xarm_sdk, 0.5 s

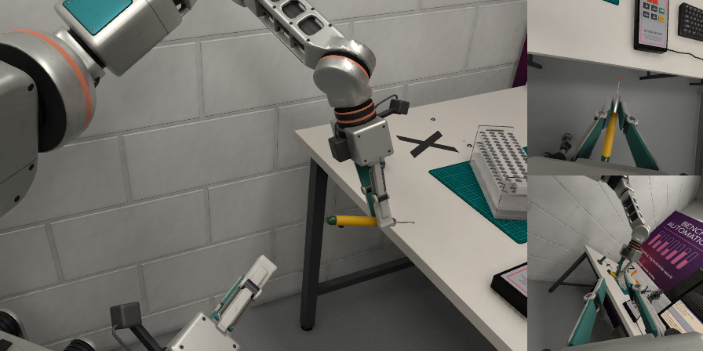R 587 78 227, 6 100 -4, 53 0 85, 40. L 696 388 149, 34 -4 -94, 59 -77 24, 15. Camera 786 -393 716, -31 78 -54, 93 37 1
right.set_servo_cartesian([586.8, 78.1, 226.9, 92.9, -31.6, 174.8])
right.set_gripper_position(238)
left.set_servo_cartesian([696.0, 388.5, 149.4, 165.5, -13.9, 40.9])
left.set_gripper_position(89)

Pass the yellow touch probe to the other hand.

right.set_servo_cartesian([622.1, 160.3, 190.0, 95.2, -16.9, 181.9])
left.set_servo_cartesian([662.3, 279.8, 176.4, 156.7, -8.2, 37.5])
left.set_gripper_position(0)
